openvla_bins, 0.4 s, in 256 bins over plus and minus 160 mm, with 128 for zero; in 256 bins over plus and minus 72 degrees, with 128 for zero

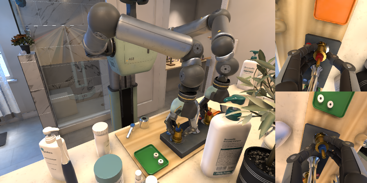R 163 156 574, -5 89 46, -81 -30 50, 30, tips 0 -23 144, 23 16 145, 0 25 147, -23 17 145. L 335 108 669, -4 88 48, 64 39 -66, 31, tips 0 22 144, 23 -18 146, 0 -26 147, -23 -19 146. Base. Camera 467, -1 -91 -41

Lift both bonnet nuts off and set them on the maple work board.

129 127 129 126 52 93 30 128 126 129 128 127 128 128 124 127 128 128 128 129 127 130 127 52 92 29 128 122 126 128 132 127 128 134 126 128 132 127 128 128 128
